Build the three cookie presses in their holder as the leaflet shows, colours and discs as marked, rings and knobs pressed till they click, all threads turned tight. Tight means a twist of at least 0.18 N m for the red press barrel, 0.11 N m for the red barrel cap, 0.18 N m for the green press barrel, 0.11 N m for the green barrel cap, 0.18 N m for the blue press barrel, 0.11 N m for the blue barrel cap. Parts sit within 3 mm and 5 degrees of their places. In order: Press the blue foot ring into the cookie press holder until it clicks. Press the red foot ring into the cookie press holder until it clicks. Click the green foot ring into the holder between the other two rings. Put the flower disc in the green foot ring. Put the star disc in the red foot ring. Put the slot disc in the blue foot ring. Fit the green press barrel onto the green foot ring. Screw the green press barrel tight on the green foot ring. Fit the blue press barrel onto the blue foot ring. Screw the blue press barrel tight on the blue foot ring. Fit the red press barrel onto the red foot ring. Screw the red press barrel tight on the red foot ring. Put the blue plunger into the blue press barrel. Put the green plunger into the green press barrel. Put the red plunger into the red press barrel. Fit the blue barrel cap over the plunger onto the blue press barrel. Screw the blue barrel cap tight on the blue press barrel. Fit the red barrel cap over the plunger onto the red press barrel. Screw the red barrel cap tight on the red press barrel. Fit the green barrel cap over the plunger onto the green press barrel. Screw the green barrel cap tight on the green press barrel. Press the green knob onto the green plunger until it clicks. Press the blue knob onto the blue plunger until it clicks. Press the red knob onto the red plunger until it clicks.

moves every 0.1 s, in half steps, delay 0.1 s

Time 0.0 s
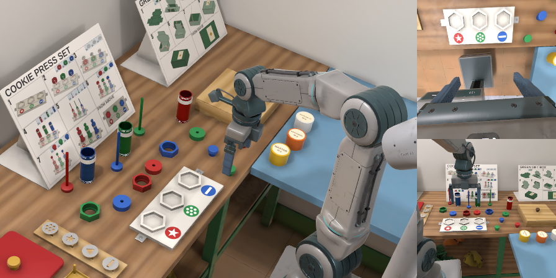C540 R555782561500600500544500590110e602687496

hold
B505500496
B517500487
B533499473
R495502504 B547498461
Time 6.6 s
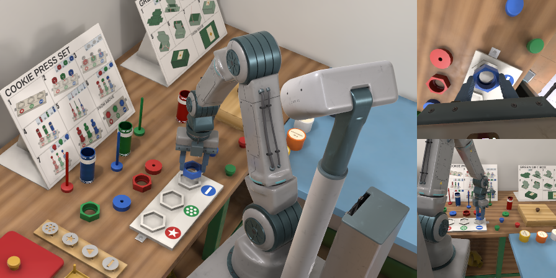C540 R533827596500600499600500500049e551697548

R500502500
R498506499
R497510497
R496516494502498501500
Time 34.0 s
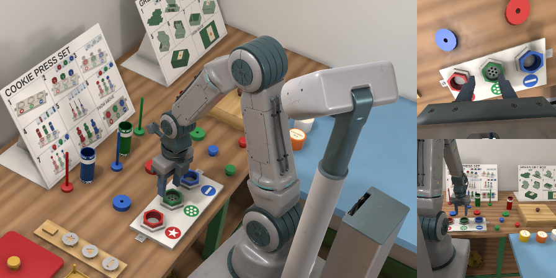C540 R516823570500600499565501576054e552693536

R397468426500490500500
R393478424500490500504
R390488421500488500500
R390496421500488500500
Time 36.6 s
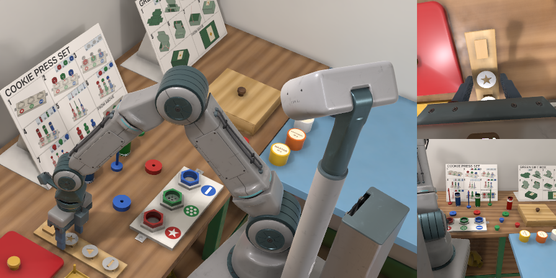C540 R459836531500600500552500586056e515710526

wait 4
R502500501500500500491
hold
hold
hold
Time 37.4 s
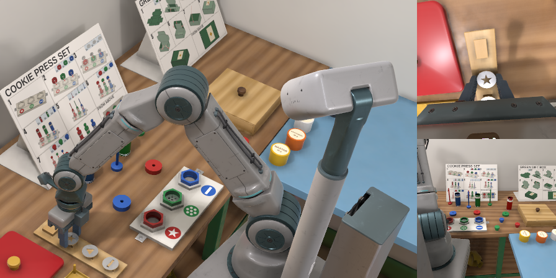C540 R459836531500600500552500586038e515710526

R500490500
R502478501
R514458504
R533444510
R561438519
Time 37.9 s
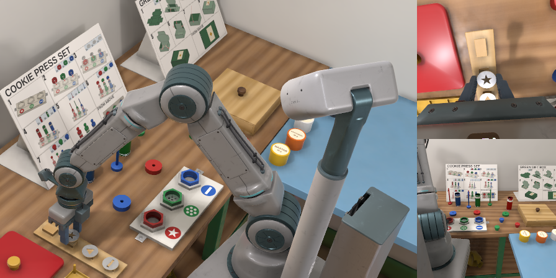C540 R461830531500600500552500586038e521705526

R586444532
R605456544
R613470550
R617488552499498497500
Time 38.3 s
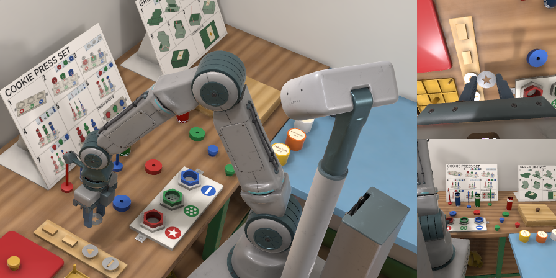C540 R476820537499600500551501586038e535697526

R616506553
R610526553
R598540546
R569542531
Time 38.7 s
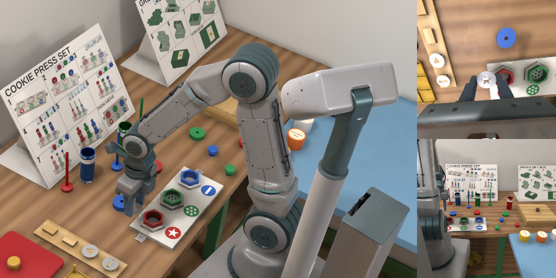C540 R499821548500600499551501586038e548692528

R542536520
R518520510
hold
hold
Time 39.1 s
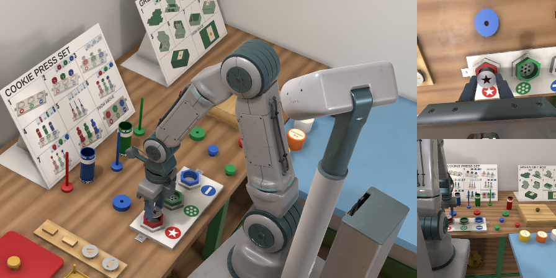C540 R509828553500600499551501586038e547693532

R500500500
hold
R500506500
R500510500
